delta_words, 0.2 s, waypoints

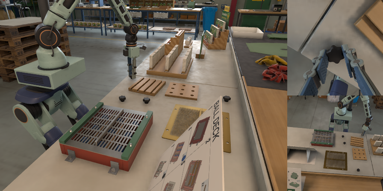R -73 469 1194, 0 100 -1, 54 0 -84, 31. Base. Camera 500, 0 46 89, 100 0 0

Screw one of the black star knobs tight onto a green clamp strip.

R up 32 tipaway 0 close 31
